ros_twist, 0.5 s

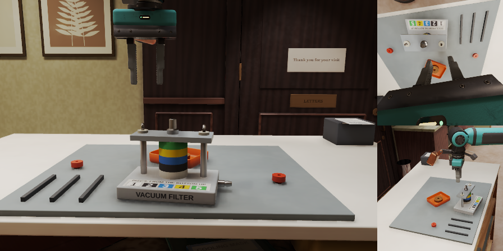R 776 2 220, 1 0 -100, 40 92 0, 37. Base. Camera 218 211 231, 87 -47 -17, -47 -88 0

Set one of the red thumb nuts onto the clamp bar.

twist: {linear: {x: 0.169, y: 0.114, z: -0.120}, angular: {x: 0.01, y: 0.00, z: 0.56}}
gripper: {position: 0.038}
cmd_vel: {linear: {x: 0.000, y: 0.000}, angular: {z: 0.000}}
